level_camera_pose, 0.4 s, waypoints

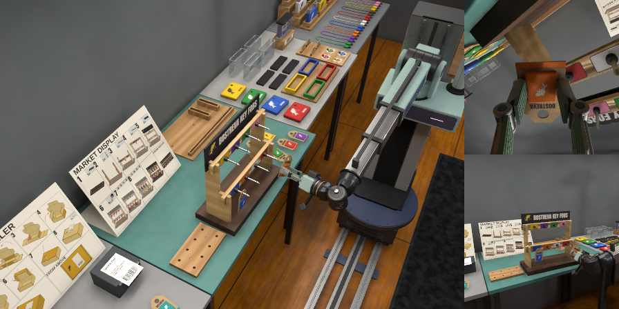R 219 1236 1228, -69 12 71, -66 -51 -55, 35. Base. Camera 2148, 0 68 73, 100 0 0
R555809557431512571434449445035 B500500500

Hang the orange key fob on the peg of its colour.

R538811530416501554446495416029
